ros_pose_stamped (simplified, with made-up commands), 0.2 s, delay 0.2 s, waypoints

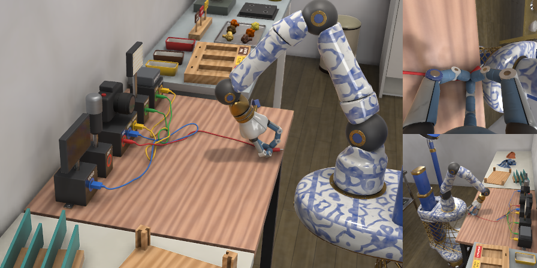R 324 -78 7, -52 -28 -81, -77 57 29, 4, tips 0 -8 132, 9 5 129, -10 8 132. Base. Camera 135 1695 989, 20 -86 -47, -97 -24 3
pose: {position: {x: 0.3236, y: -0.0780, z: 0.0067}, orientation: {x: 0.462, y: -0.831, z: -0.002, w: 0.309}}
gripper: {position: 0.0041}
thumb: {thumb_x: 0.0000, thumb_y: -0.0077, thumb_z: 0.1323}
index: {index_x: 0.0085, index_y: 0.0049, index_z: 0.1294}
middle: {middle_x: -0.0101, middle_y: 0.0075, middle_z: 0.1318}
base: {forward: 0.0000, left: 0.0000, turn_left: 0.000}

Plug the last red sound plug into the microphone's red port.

pose: {position: {x: 0.3237, y: -0.0780, z: 0.0069}, orientation: {x: 0.462, y: -0.831, z: -0.001, w: 0.310}}
gripper: {position: 0.0000}
thumb: {thumb_x: 0.0000, thumb_y: -0.0007, thumb_z: 0.1284}
index: {index_x: 0.0042, index_y: 0.0027, index_z: 0.1272}
middle: {middle_x: -0.0020, middle_y: 0.0014, middle_z: 0.1269}
base: {forward: -0.0001, left: 0.0001, turn_left: 0.000}
